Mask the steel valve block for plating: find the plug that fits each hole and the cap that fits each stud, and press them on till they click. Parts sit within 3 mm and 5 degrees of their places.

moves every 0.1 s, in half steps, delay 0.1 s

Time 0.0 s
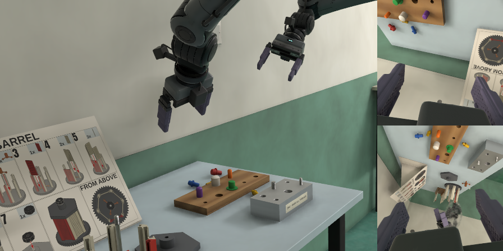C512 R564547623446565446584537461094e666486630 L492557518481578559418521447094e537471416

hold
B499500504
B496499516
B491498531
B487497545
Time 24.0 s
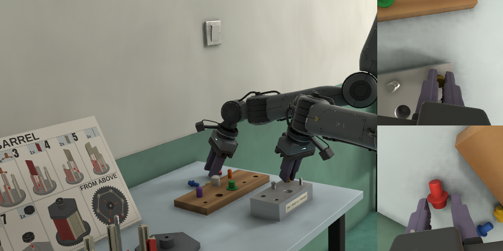C512 R509622613460591513527524407030e614557575 L559612559481591536588500548010e593560454

L499532504
L498532503
L499528502
L500512500
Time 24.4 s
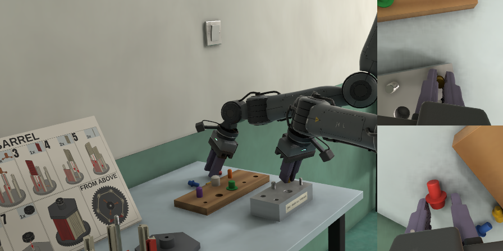C512 R509622613460591513527524407030e614557575 L558612559481591537588499548010e592560453

L501498498
L501496498
hold
L501494498
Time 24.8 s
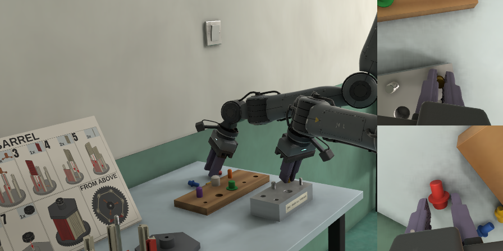C512 R509622613460591513526524407030e614557575 L558612559481591536588500548010e593560453

hold
R501500498499500502469 L501494498500500500516
hold
R498500499500500500500 L501494498498500499500
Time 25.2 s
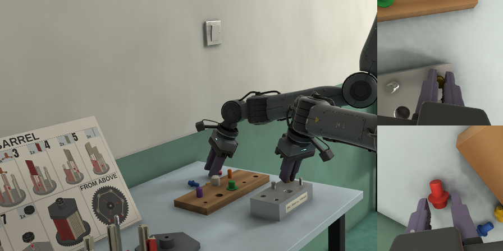C512 R509622613460591512526524407030e615557575 L558612559480591537588500548010e592560453

R498500499
hold
hold
R500498500
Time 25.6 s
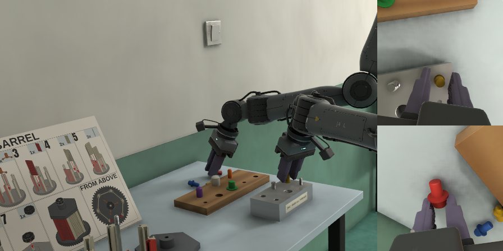C512 R509622613460591512526524407018e615557575 L559611559481591536588500548026e593560454

R500484500503492500500 L501492498
R498468499504482498500 L501482498
R498466499510460497500 L501476498
R498468499514440498500e512502520 L498472499
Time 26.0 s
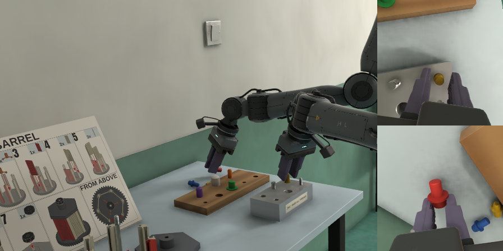C512 R508617612459591510536527411018e616558576 L559609558481591536588500548026e595561454

R501470496517432498500 L494472498503496500500
R502472491517430501500 L490472500507492501500
R502478484518428504500 L478476498511486499500
R504484478519428505500 L473480499515482497500
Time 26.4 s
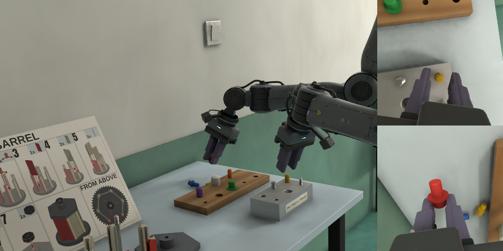C512 R509610611456590501575537445018e618558579 L557603558479590539586498551026e597561454

R510488475521430506500 L472480501518480496500
R512488471519430508500e508502509 L470480499520480498500
R510490467521430509500 L468480498521480496500
R509490469521430512500 L467478500521480496500e500500480
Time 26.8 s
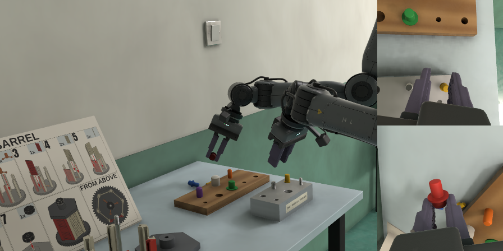C512 R511608605454588491589546498018e619559581 L551598558475584547577488563026e598561450

R509490469520432513500 L467480500521480496500e501500483
R510490467522432514500 L468480498522482494500e510500487
R510490467522432517500 L470480499521482493500
R512490469521434519500 L470478499521482493500
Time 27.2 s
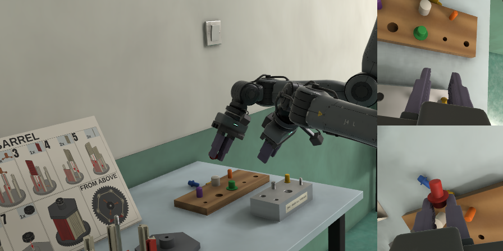C512 R513605598452585481570551550018e621559586 L543594557471577557566474570026e600561447

R512490469522434520500 L469478501523482493500
R512492469524434521500 L470480499523482493500
R512492469524436524500 L470480499522484492500
R511490470523436526500 L468478498522484492500
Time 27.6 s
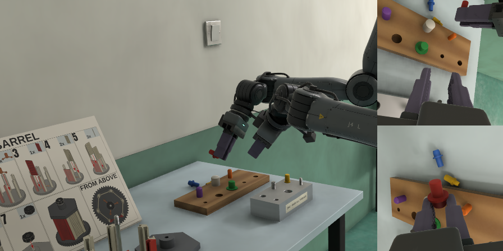C512 R516603591450582471526546585018e624558593 L537589557466568565555458573026e604562448

R512490469523436528500 L468478498522484492500
R510488467525438530500 L469478501522486492500
R512490469525440530500 L473484502522486492500
R511490470525440532500 L476488502520488490500
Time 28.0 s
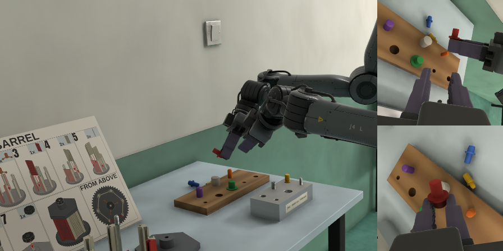C512 R519601584449577461474529592018e628557599 L530584557463559571543443570026e607563450

R512490469524440534500 L481492505517490491500
R512488469525442537500 L485496509515492494500
R512488469526442538500e515498514 L489506514
R512490469526444538500 L492512517
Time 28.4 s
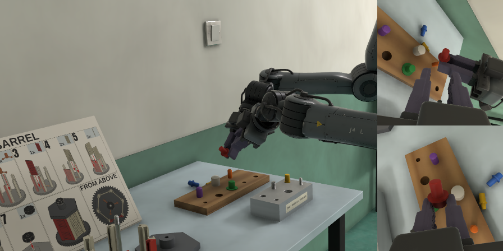C512 R522599577449571452431499572018e631556604 L526583558461552575535432565026e608563452

R509488469525446540500 L494514518
R509486472523450538500 L496514518
R508482471515466527500 L502514514
R505480471507484513500 L501512511
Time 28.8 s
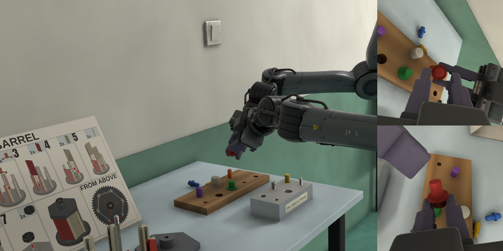C512 R524596571449566444414466539018e633555607 L525586562461552576535432565026e606563455

R502488481504494505500
hold
R500498500
hold
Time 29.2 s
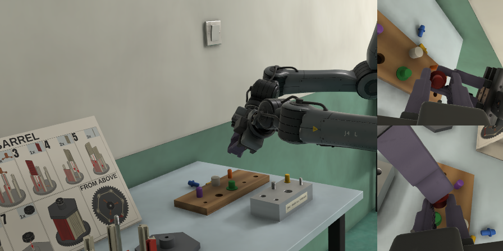C512 R525594567449565443414462534018e633555607 L525587563460552576535432565026e606563455

R500500500 L500502500500500500473
L500504503500498500500
L500508503499498502500
hold
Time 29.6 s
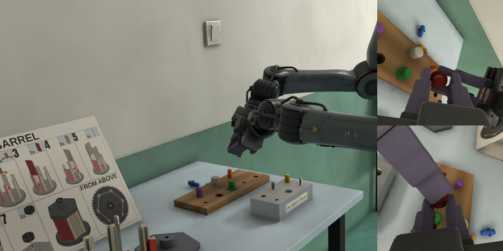C512 R525593567449565443414462534018e633555607 L525588564459552575535433566026e607563456

L500502500
hold
hold
hold
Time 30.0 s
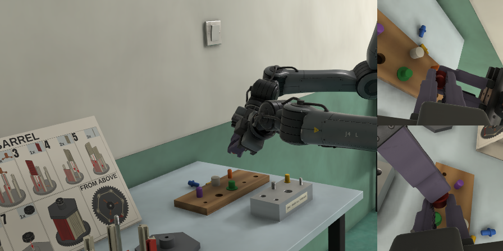C512 R525593567449565443414462534018e633555607 L525589564459552575535433566013e607563456

hold
R500500500500500500511
hold
hold
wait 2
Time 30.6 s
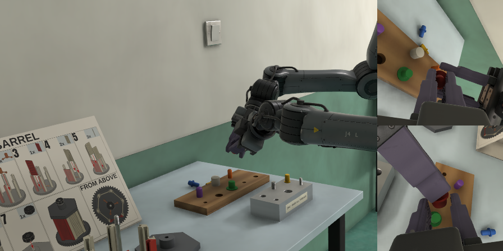C512 R524593567449565443414462534029e633555607 L525589564459552575535433566013e607563456

hold
R500504513502500501500 L502498494497500500500
R501512534505498504500 L507494485493502502500
R500516543519496512500 L516496479485508506500
R492512537539492525500 L526506477473512512500
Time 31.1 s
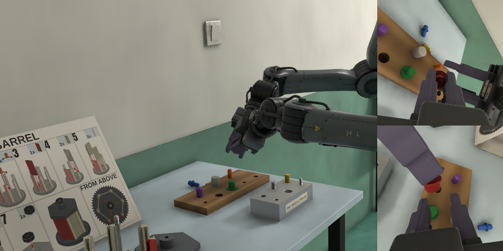C512 R524596573447566447415456530029e635555610 L527588561460556573538438569013e607563453

R489510527552490531500 L532516472465516516500
R493508522556492529500 L538518471463520515500
R496504522559494525500 L539518472462522513500
R497504523561496522500 L541520471463522512500
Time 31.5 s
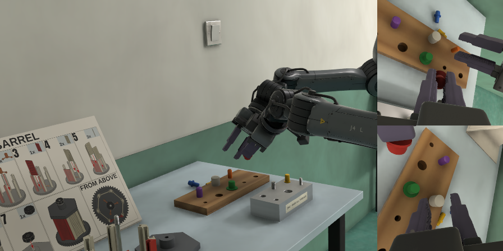C512 R522597579435570471427432501029e643554612 L535591555463571560554463576013e604562447

R499504524561496520500e535498504 L543520468464524510500
R500504523561496517500 L547520466464526507500
R498504526563496511500 L550520465465528506500
R491504528565494505500 L553522465466530501500
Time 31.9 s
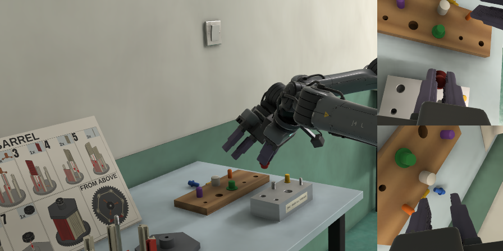C512 R522598584426568500436431466029e647553614 L545596548469583546570487570013e601561443

R477508530562488492500 L550526465469528501500
R458514531554480476500 L543530470473524499500
R439514526539472467500e421504474 L528532481481518498500
R430516522521468460500e422520437 L513532493
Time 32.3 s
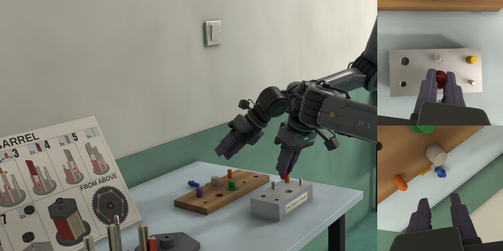C512 R513601590434573518438460433029e633552615 L555602542476591534582500557013e605562444

R432520516506464457500e405514423 L505526496
R433518514499462456500e380492432
R439520513498460458500
R449526511500458464500
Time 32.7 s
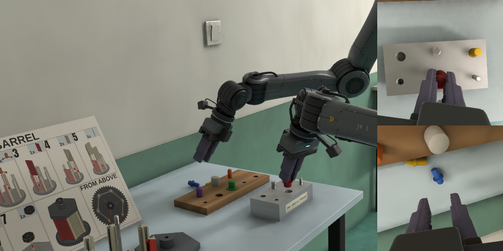C512 R496606594461592503453483413029e608550600 L555605541477591534582500557013e603562443

R462536506502468474500
R479544507503484487500
R491540505
R499522504
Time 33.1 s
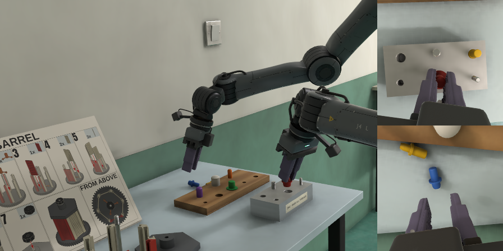C512 R492614595469595500463488408029e594541599 L555605541477591534582500557013e603562443

hold
hold
hold
R499508502500502500496 L502512501
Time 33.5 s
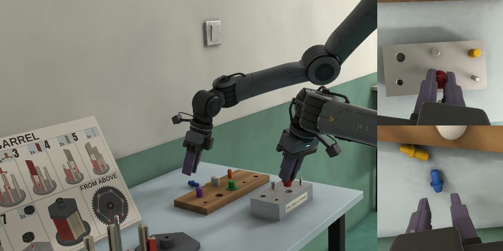C512 R492614595468595500462488408029e594541599 L555605541477591534582500557013e604562443

R499514502 L503522502
R497516500 L500522500
R496516499 L500518500
R496520499 L500516500
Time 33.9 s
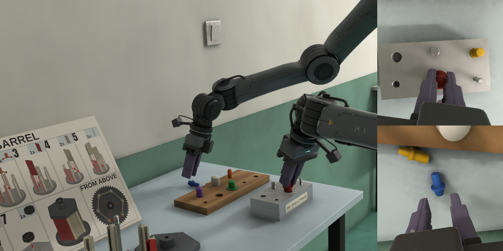C512 R491618595469595501462488408025e592540598 L555610542477591534582500557013e600561441

R493522499 L500516500
R493520499 L499518502
R494516501 L499518502
L498526503
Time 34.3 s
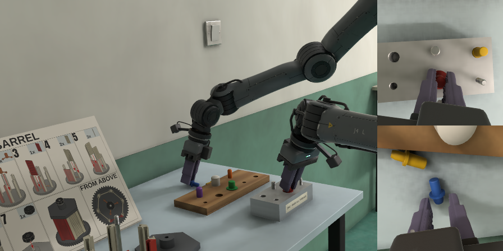C512 R490623595469595501461488409025e589538596 L555612542477591534582500557013e599560440

R500502503 L498532503
L496532505
L496530505
L499514502
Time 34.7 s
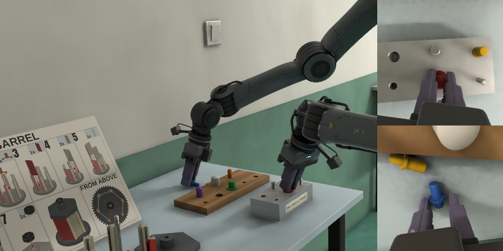C512 R490623595468595501461488409025e589538596 L556612542476591535582500557013e598560439

L500500500
L500498500
hold
hold
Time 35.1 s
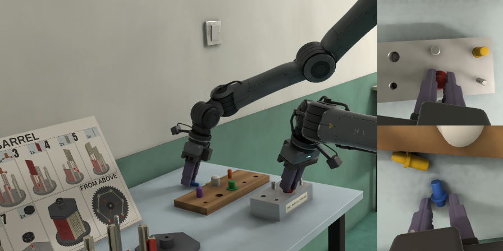C512 R490623595469595501461488409025e590538596 L556612542477591534582500557013e599560439

hold
R500500500500500500475 L500498500498500499511
hold
hold
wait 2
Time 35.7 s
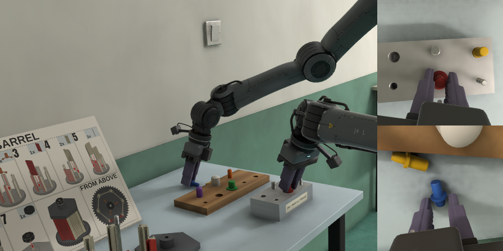C512 R490623595468595501461488409013e590538596 L555612542477591534582500557024e599560440

R500500500
R498496499 L501498498
R498482499499506502500 L501484498
R497464500498516506500 L500470500
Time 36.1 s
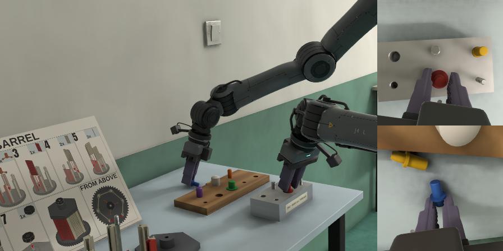C512 R490621595468595501460487409012e590539597 L555610541477591534582500557024e600561440

R500456500495536514500e550540501 L494462501506498499500e517504508
R502456497493556522500 L484458501512496501500e513502500
R508462486490564525500 L469460501519490505500
R514468475491564528500 L454464504527484508500
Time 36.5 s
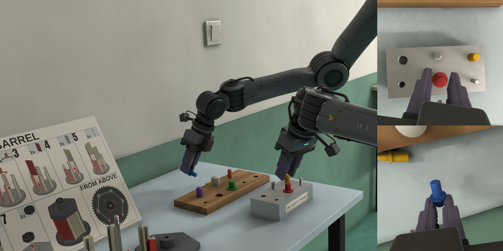C512 R491611594457590509433475431012e603548596 L552601542474588540580496560024e603561440

R519476469491564528500 L444462507531480509500
R527482462489564530500 L444460507533480510500
R533484457487562533500 L443462509533486503500
R537484455486560535500e529514495 L439464506534492496500
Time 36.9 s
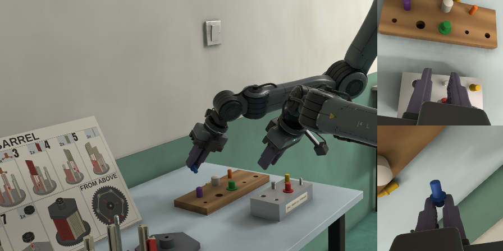C512 R497606586445580525417452472012e613554596 L539593543463574556572485568024e599559432

R537482455482558536500 L442468506531500486500
R539482450475554539500 L450476502527508478500
R541482448465544539500 L458480502524514473500
R542482446456532537500 L460482502519516472500
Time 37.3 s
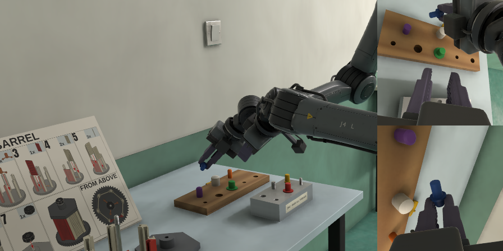C512 R507602574435569531434428521012e620557593 L527586544479564574570458557024e594559437

R538486448448516528500 L462482500519514472500
R533488455444502520500 L462484500519514472500
R530488462443494511500 L465486506519512472500
R530488462442490506500 L471490511517508475500
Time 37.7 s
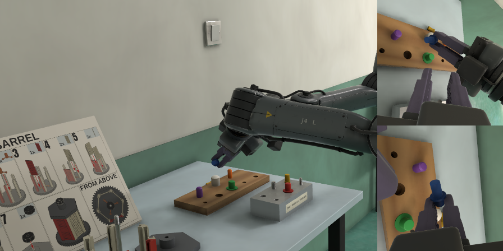C512 R514599565428569507443434549012e640562586 L520583544497556583565438544024e580555442

R535486459442492500500 L485504516508504486500
R538486454442496496500 L498518522
R529482457459500494500 L507524523500500500500
R511478463478502496500 L508520519
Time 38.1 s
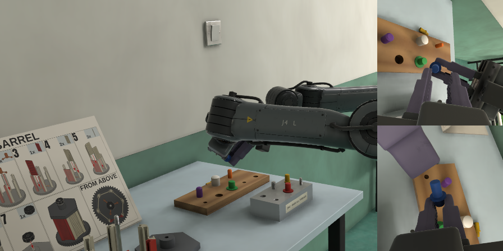C512 R521595556429568479441459569012e649563572 L519586548502552585561432540024e577554446

R499484479 L504510511
hold
hold
hold
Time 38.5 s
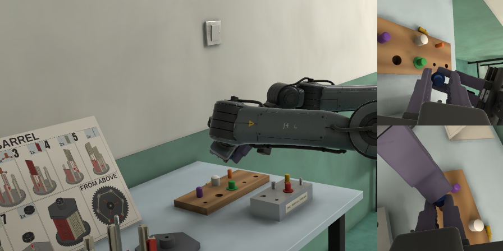C512 R521593553430567477441462571012e649563570 L519587550501552585562432540024e577554447

L499504502502498501476
L499508504
R501500498 L502506504
hold
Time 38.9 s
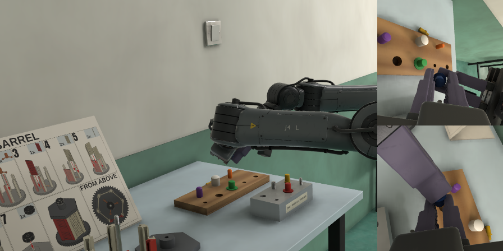C512 R521593553430567477441462571012e649563570 L519588550500552586562432540011e578554447

hold
hold
hold
R500500500500500500532
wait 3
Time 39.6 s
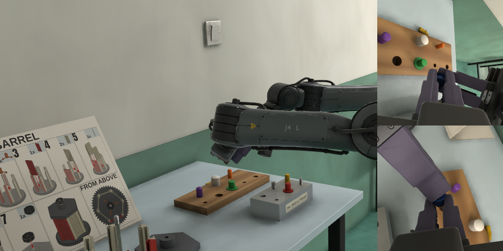C512 R521593553430567477441462571032e649563570 L519588550500552586562432540010e578554447

hold
hold
R505504509498502499500 L498498496500498503500
R516512528497504498500 L499494489497498508500
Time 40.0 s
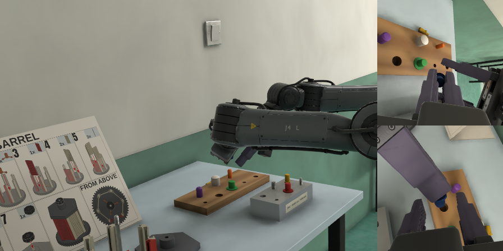C512 R521593553430567477441462571044e649563570 L519588550500552586562433541010e579555447

R519516538493514489500 L504498485491496518500
R509516540486532476500 L508504486485494529500
R498512539480544467500 L513510487479492534500
R493510538479548466500 L512512484476490534500
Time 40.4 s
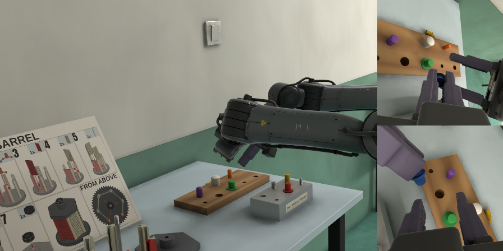C512 R524597562435574483450476583044e647563566 L520589547488558580570447548010e585557441

R492510539479550466500 L517514485473490532500
R498510539480550467500 L522518484471490528500
R496508540480552467500 L528518481467490523500
R495510542483552466500 L532520479463492515500
